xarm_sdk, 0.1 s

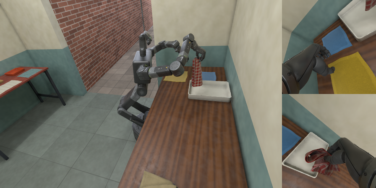R 544 -112 369, 1 0 -100, 98 -20 1, 0, tips 18 35 126, 22 51 126, 2 47 125, -12 44 120, -27 49 109. L 437 228 205, -8 4 -100, -99 9 8, 43, tips 15 -18 124, 21 -76 126, 4 -76 126, -13 -76 122, -28 -78 109. Base. Camera 246 -1442 986, -17 80 -58, 98 12 -13
right.set_servo_cartesian([543.9, -111.9, 369.0, 179.7, -0.2, 78.3])
right.set_gripper_position(0)
right.move_thumb(18.2, 35.3, 125.9)
right.move_index(21.8, 51.0, 125.9)
right.move_middle(2.2, 47.1, 125.2)
right.move_ring(-12.0, 44.3, 119.5)
right.move_little(-27.1, 49.1, 108.7)
left.set_servo_cartesian([436.5, 227.8, 204.8, 175.4, 2.0, -95.3])
left.set_gripper_position(382)
left.move_thumb(14.6, -17.9, 124.3)
left.move_index(21.0, -76.0, 125.5)
left.move_middle(3.8, -76.2, 125.5)
left.move_ring(-12.7, -75.8, 121.8)
left.move_little(-28.0, -78.0, 109.4)
base.move(0.0, 0.0, 0.0)

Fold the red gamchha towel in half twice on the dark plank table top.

right.set_servo_cartesian([546.1, -110.3, 367.8, 179.8, -0.2, 78.3])
right.move_thumb(19.7, 75.7, 105.6)
right.move_index(19.1, 29.5, 115.2)
right.move_middle(5.4, 37.0, 119.5)
right.move_ring(-11.2, 43.2, 119.5)
right.move_little(-27.1, 49.6, 109.2)
left.set_servo_cartesian([438.4, 229.2, 203.4, 175.2, 2.0, -95.3])
left.set_gripper_position(381)
left.move_thumb(14.6, -17.8, 124.3)
left.move_index(21.1, -75.5, 125.5)
left.move_middle(3.9, -75.5, 125.7)
left.move_ring(-12.7, -75.9, 121.8)
left.move_little(-27.9, -77.4, 109.4)
